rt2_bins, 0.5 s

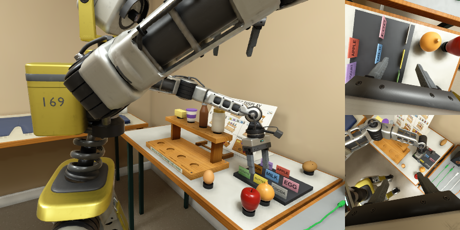R 363 -51 498, 13 48 -87, 97 -26 0, 76. L 580 72 79, 9 -24 -97, -94 -35 0, 74. Base. Camera 88 -593 462, 21 95 -24, 98 -21 3

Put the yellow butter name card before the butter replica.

0 128 128 128 128 128 128 78 130 124 113 126 128 128 177 128 128 128
